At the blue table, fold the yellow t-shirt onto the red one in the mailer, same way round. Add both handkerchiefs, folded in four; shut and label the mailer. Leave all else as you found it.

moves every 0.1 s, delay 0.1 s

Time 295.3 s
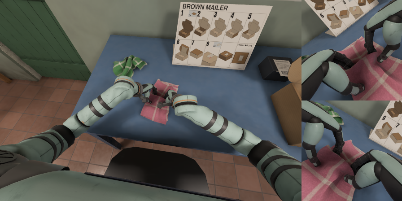C561 R516641325466594506519501598001t514534602i517547604m504548604e589613261 L501641332530594484455499411039t513487604i517434605m504435604e418616276 E509554

hold
Lt500497500i500502500m500501501
Ri500493497m500497499 Lt500495501i500504501m500504501
hold
Lt500496500i500504500m500504500
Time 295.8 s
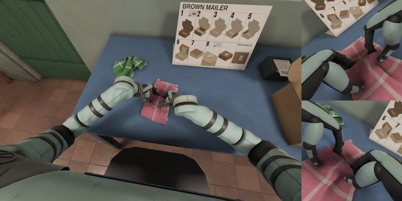C561 R516641325466594506519501598000t514535603i517547604m504548604e589613261 L501641332530594484455499411035t513484605i517437605m504437605e418616275 E509554

Lt500495500i500506500m500505500
Lt500495500i500506500
Lt500495500i500505500m500504501
Lt500495500i500506500m500504501
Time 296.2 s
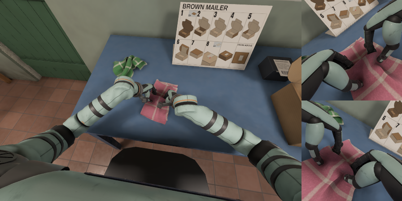C561 R516641325466594506519501598000t514535603i517547604m504548604e589613261 L501641332530594484455499411024t513479605i517443606m504441605e418616275 E509554

Lt500495500i500506500m500504501
Lt500495500i500506500m499505500
Lt500495500i500506500m499505500
Lt500495500i500506500m500505500
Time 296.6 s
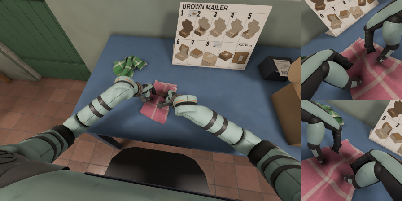C561 R516641325466594506519501598000t514535603i517547604m504548604e589613261 L501641332530594484455499411013t513473605i517450606m504446605e418616276 E509554

Lt500494500i500506500m500504501
Lt499494499i500507499m500504500
Lt499493499i500507498m500504500
Lt499493499i500508498m500505500
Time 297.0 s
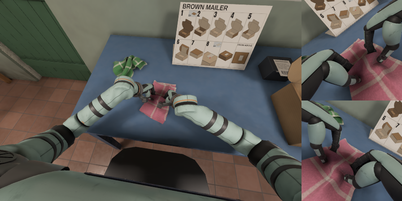C561 R516641325466594506519501598000t514535603i517547604m504548604e589613261 L501641332530594484455499411004t513470605i518455606m503451605e418616276 E509554

Lt499497499i500503499m500505500
Lm500505500
Lm500506500
Lm500506500
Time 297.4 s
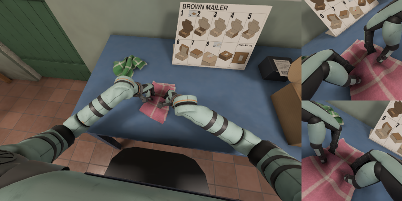C561 R516641325466594506519501598000t514535603i517547604m504548604e589613261 L501641332530594484455499411002t513471606i518457606m503456606e418616276 E509554

Lm500506500
Lt501491498i500505498m500501499
Lt501485496i499509497m500502498
Lt502479493i498512495m500504497
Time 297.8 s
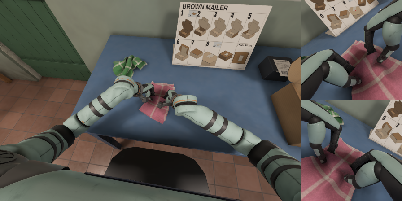C561 R516641325466594506519501598000t514535603i517547604m504548604e589613261 L501641332530594484455499411001t513472606i518459605m503459606e418616276 E509554

Lt502478492
Li499513494
hold
hold
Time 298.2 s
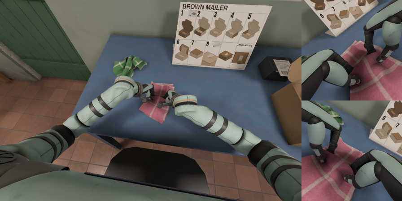C561 R516641325466594506519501598000t514535603i517547604m504548604e589613261 L501641332530594483455499411000t512471605i516458605m503459605e418616276 E509554

hold
Lt502480493
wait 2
R500494500 L500495499
R500488500 L500490499
R500482499 L500483500
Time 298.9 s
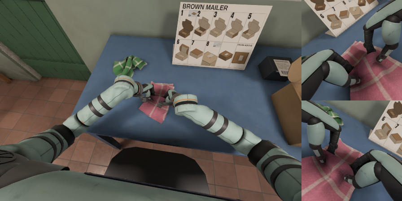C561 R516639326466594506519501598000t514535603i517547604m504548604e589612261 L501640331530594483455499411000t512470605i517458605m502459606e418616276 E509554

R500479499 L500478499
R500477499 L500477499
R500477499e499495509 L499477499
R500477499 L499477500
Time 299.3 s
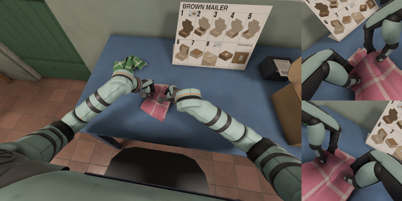C561 R516630325466594506519501598000t514535603i517547604m504548604e588612263 L501631331530594484455499411000t512470605i517458605m502459606e418614279 E509554

R500478499 L500477500
R500478499 L500477499
R500477499 L500477499
R500477499 L500477499
